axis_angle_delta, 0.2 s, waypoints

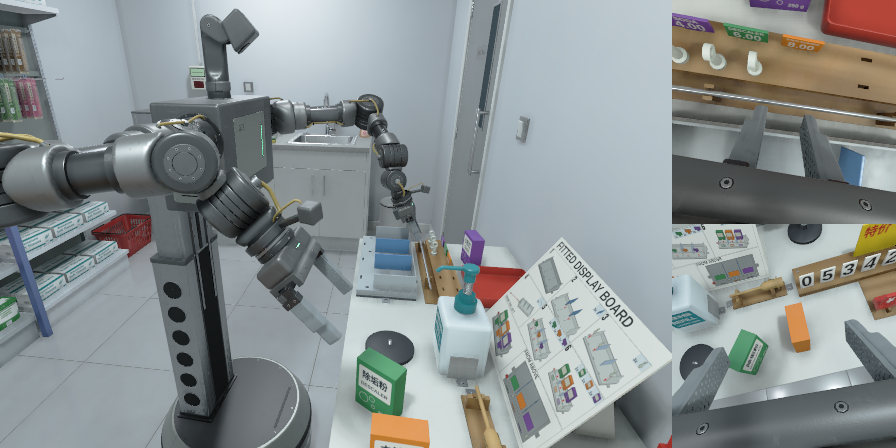R 472 -550 291, 70 0 -72, 0 -100 0, 110. L 627 212 92, 47 -1 -88, -1 -100 0, 32. Base. Camera 544 -998 607, -15 91 -38, 99 17 1

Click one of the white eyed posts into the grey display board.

right position: 0.0 -0.1 0.0
left position: 3.8 3.1 -0.6; rotation: 0.07 -0.10 0.99 2.1
base: 0.0 0.0 0.0
